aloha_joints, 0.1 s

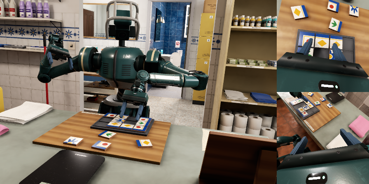R joints 10 64 44 144 -71 92 -11, 302 -255 251, 57 54 -62, 80 -52 29, 110. L joints 75 58 -79 128 -134 74 68, 487 191 67, 64 -9 -76, -11 -99 3, 66. Torso joints 341. Base. Camera 1425 441 413, -95 -22 -23, -23 97 5
[1.307, 1.013, -1.385, 2.228, -2.335, 1.290, 1.179, 0.60, 0.175, 1.118, 0.774, 2.510, -1.233, 1.602, -0.183, 1.00, 0.341, 0.000, 0.000, 0.000]

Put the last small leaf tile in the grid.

[1.274, 0.903, -1.395, 2.098, -2.468, 1.199, 1.147, 0.60, 0.175, 1.118, 0.774, 2.509, -1.233, 1.602, -0.184, 1.00, 0.341, 0.000, 0.000, 0.000]
